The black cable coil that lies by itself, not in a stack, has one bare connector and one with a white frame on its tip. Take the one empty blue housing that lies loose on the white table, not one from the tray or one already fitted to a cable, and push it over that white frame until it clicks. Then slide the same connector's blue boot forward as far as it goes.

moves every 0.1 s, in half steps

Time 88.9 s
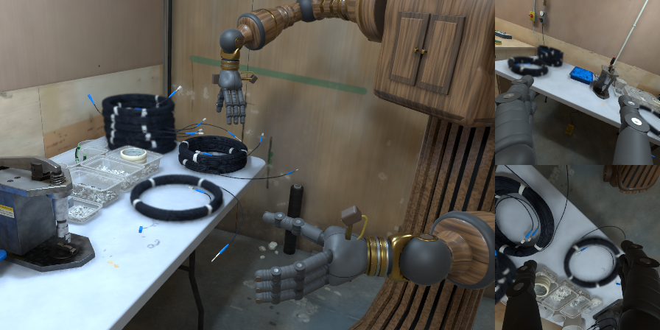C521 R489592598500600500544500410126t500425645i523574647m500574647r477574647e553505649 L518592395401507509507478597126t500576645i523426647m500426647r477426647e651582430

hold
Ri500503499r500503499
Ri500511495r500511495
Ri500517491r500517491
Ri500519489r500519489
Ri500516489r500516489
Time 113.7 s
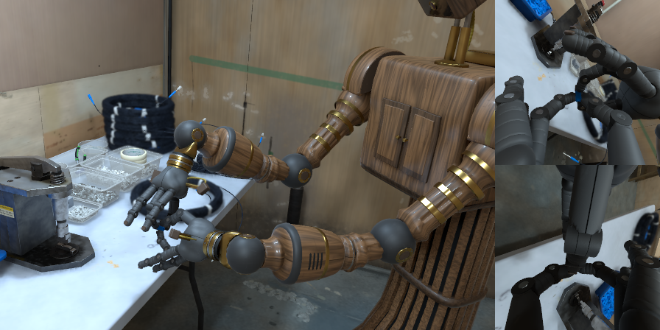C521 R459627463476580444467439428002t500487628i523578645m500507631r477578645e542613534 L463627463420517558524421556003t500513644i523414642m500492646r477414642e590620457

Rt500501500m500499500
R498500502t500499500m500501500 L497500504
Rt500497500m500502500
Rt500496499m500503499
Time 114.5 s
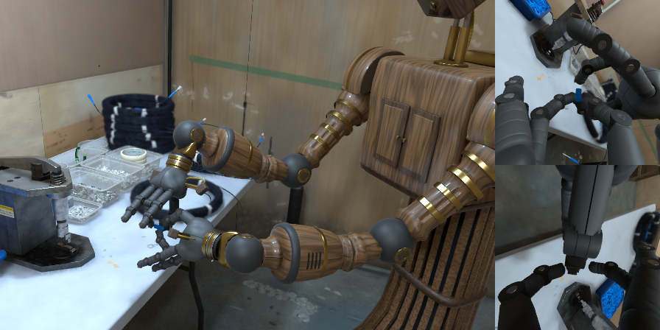C521 R458627464476580444466439428039t500470630i523590639m500527632r477592637e542613534 L463627463421517558524421556003t500513644i523414642m500492646r477414642e590620457

Rt500475516i500512491m500527516r500512491
Rt500474513i500509493m500526511r500508494
Rt500480507
Ri500504498r500502498
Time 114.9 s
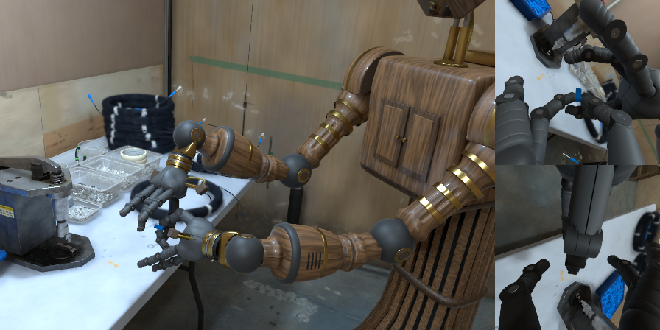C521 R458627464476580444466439428095t500444645i523600631m500556646r477602630e542613534 L463627463421517558524421556003t500513644i523414642m500492646r477414642e590620457

Ri500503498r500501499
Rt500498500
hold
R500498500 L500500500
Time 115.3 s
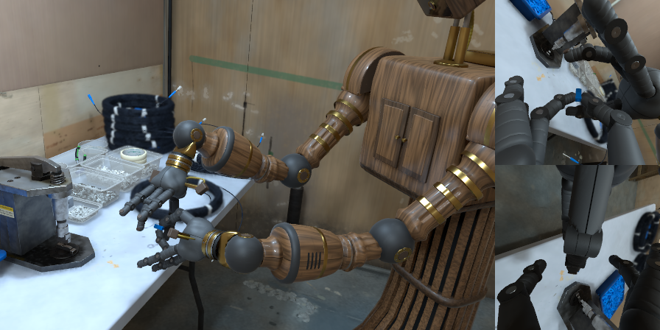C521 R458627464476580444466439428099t500440645i523603629m500557646r477602629e542613534 L463627463421517558524421556003t500513644i523414642m500492646r477414642e590620457

hold
R498498502
R493500505
R485500508 L504498501
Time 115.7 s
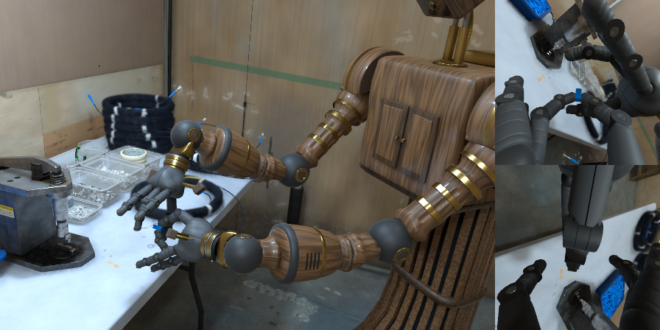C521 R456628464477580444466440428099t500440645i523603629m500557646r477603629e541613534 L462627463420517558524421556003t500513644i523414642m500492646r477414642e589620457

R476498513
R470496528
R467504552504502499500 L497498504
R470508573508502497500
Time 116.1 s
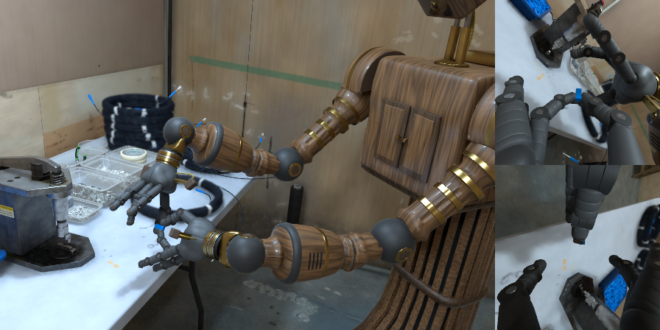C521 R451628471476581446466441427099t500440645i523603629m500557646r477603629e537610539 L463627463420517558524421556003t500513644i523414642m500492646r477414642e590620458

R488510587513504496500
R504512593515504496500
R509510596515504496500 L502498500
R511510598515504496500
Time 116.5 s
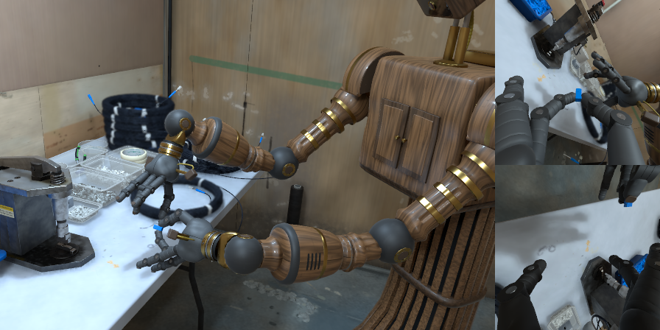C521 R450631494477587456462450422099t500440645i523603629m500557646r477603629e535614550 L462627463421517558524421556003t500513644i523414642m500492646r477414642e590620457

R513512599517504496500
R517510601517504496500 L503496505
R513510595515504494500 L503498496
R508514588515504494500 L501500492
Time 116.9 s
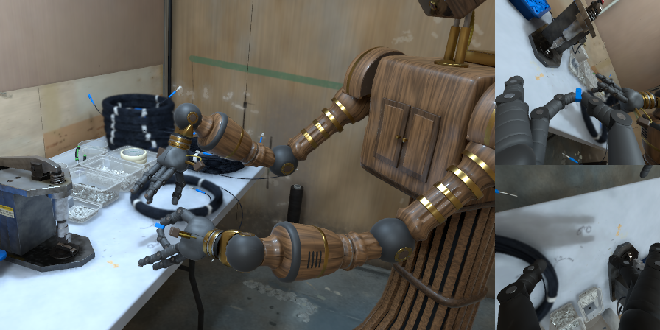C521 R453633515479592466458460419099t500440645i523603629m500557646r477603629e536618564 L463626464421517558524421556003t500513644i523414642m500492646r477414642e590620458

R506514588517504494500 L499502494
R508512594517504496500 L499498496
R511510598515504496500 L502496500
R511512600515506496500 L501498504
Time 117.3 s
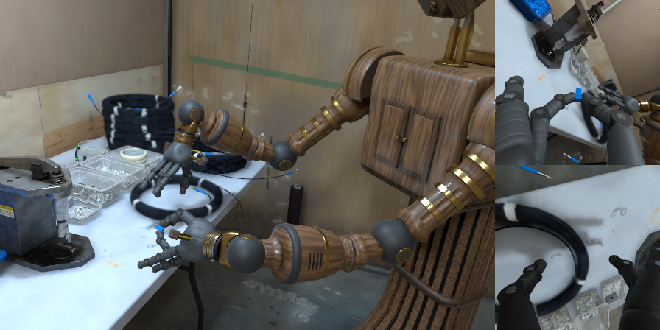C521 R455637538481596479454473416099t500440645i523603629m500557646r477603629e537618578 L463627463420517558524421556003t500513644i523414642m500492646r477414642e590620457

R509514600517506496500 L499500504
R509514598517504494500 L498500502
R509512598515504494500 Lt500487494m500520490
R509510594515504496500
